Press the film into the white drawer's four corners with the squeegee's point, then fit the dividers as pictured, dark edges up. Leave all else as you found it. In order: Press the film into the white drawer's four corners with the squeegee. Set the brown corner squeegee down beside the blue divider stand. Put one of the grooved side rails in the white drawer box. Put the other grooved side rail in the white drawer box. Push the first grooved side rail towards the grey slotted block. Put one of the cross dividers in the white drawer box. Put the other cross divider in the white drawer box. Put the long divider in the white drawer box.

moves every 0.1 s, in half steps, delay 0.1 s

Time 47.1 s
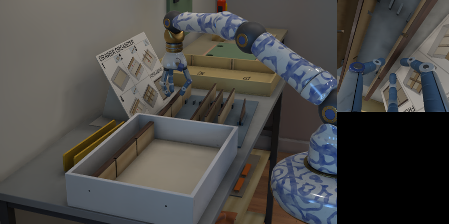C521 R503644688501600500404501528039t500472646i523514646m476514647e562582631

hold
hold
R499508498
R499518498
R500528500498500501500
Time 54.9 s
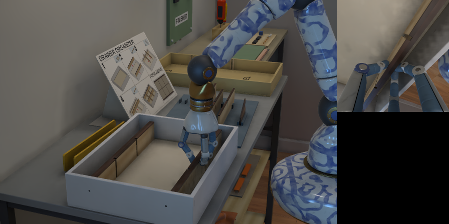C521 R523650560501600500594499466008t500482645i505508642m495508642e583541586

hold
Ri474480473
hold
R502502499
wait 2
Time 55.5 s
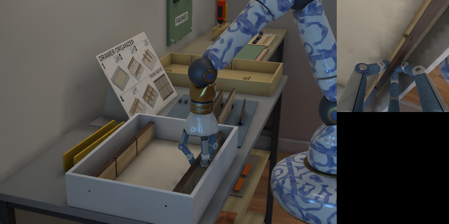C521 R523651560500600500594500466008t500482645i505508642m495508642e583541586

R500500500t500525486i479484481m522483480
Rt500509496i492494495m508494495
Rt500499500i500500501m500500501
Rt500499500i501500500m499500500
Rt500499499i501500499m499500499
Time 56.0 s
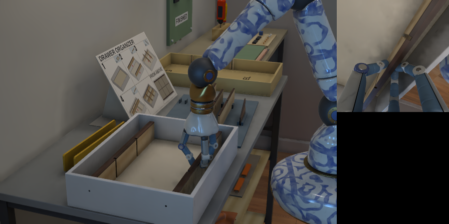C521 R522651560501600500594500466012t500480646i507509643m493509644e583541586

Rt500499499i501501499m499501499
Rt500495500i507503501m493503501
Rt500493501i511503503m489504503
Rt500494501i511503503m489503503
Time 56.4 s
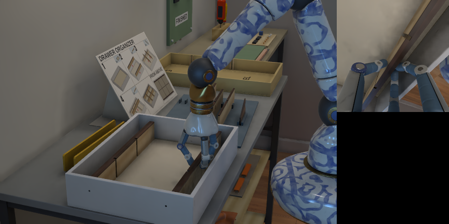C521 R523651560501600500594499466023t500475646i513511644m487511644e583541587

Rt500498501i509502503m491502502
Rt500501501
hold
Ri502500500
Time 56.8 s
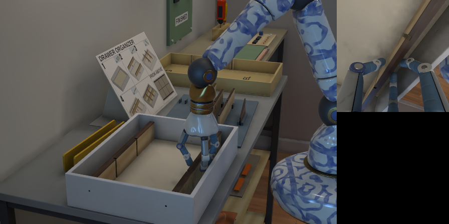C521 R523651560501600500594499466035t500474647i522513646m479513646e583541587

Rm499500501
Ri501500500
R500498500t500498499i503501500m497501500
R500490500t500492500i508504501m492504500
R500480500t500487500i512507500m488506500
R499464503t500484500i515509500m485508500
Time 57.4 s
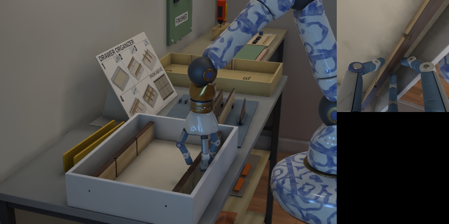C521 R522649560501600500594499466050t500466647i529516647m471517647e584541586

R493454505t500483500i516509500m484509500
R481460511t500482500i516509500m484509500
R465474521t500482500i516509500m484509500
R453488528t500482500i516509500m484509500
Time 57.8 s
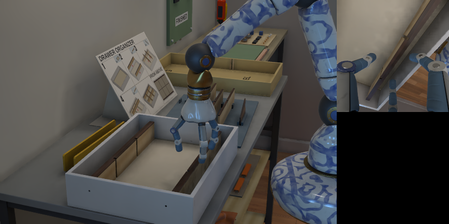C521 R518641562501600500594499466095t500444647i548527647m452527647e586540587

R448496532t500482500i516509500m484509500
R451506529t500483499i516509499m484509499
R461516523t500488500i513508499m487508499
R475526513
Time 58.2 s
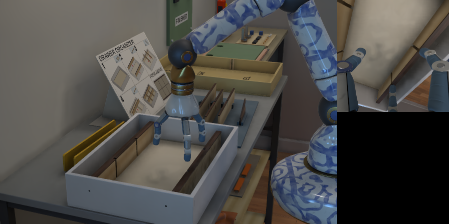C521 R508642568501600500594499466140t500422647i568539647m432539647e578544591

R489536506t500496500
R498542501
R500542500
R502542499
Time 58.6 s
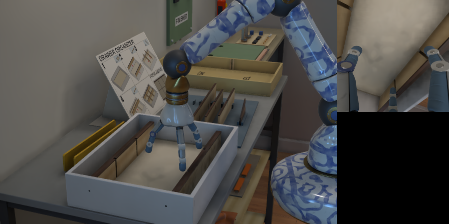C521 R507650569501600500594499466142t500418646i571541646m429541646e573547592

R500538500
R500530500
R500518500
R502508499
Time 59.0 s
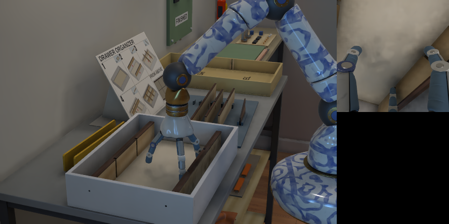C521 R507657569501600500594499466142t500418646i571541646m429541646e570549593

hold
R500500500
hold
R500500500
R506506498
R513512495
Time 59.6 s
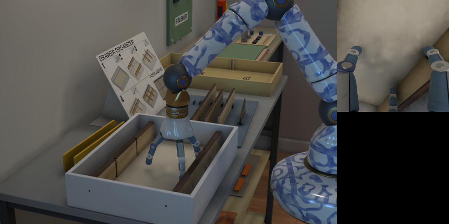C521 R507657568501600500594499466142t500418646i571541646m429541646e570549593

R524510491
R534504488
R538500486
R536500487
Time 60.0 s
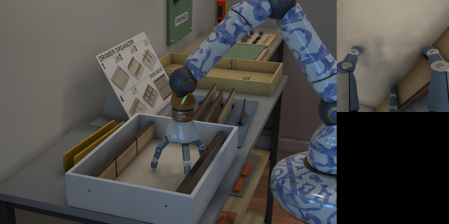C521 R513659566500600500594500466142t500418646i571541646m429541646e573547591

R528500490
R521500492
R511500496
R500500500
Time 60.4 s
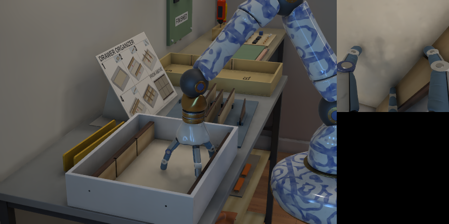C521 R518659565500600500594500466142t500418646i571540647m429540647e576545590

R482500504
R463500509m500502500
R443500514m500501500
R435500515
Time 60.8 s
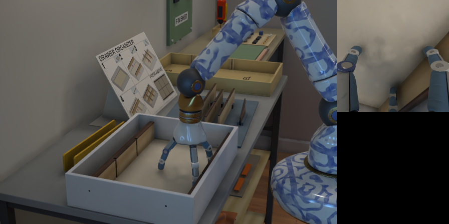C521 R513659566501600500594499466142t500418646i571541646m429542647e571548592

R433500516500500500500m500499500
R434500518
R440500516
R443500514
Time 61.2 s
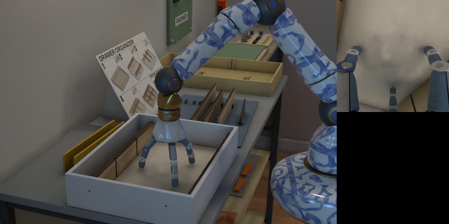C521 R498659569502600500594498466142t500418646i571541646m429541647e562555594

R452500514
R459498515
R462498514
R466500512
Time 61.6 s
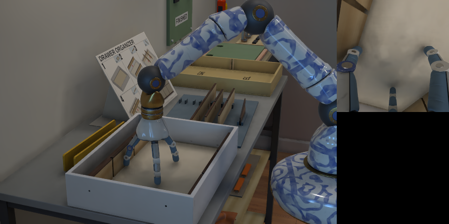C521 R488659572502600500594499466142t500419647i571541646m429541647e556561595

R476500509
R483500506
Rt500498499
R500500500
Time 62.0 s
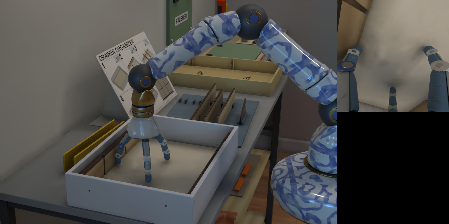C521 R483659574501600500594499466142t500420647i571541646m429541647e554563595

R509500497
R515498494
R515498494
R511498496t500501500
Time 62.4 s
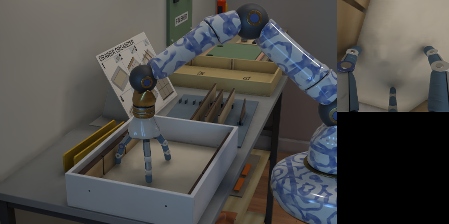C521 R486659573501600500594499466142t500417646i571541646m429541647e556562595

R508498497
hold
hold
R500498500
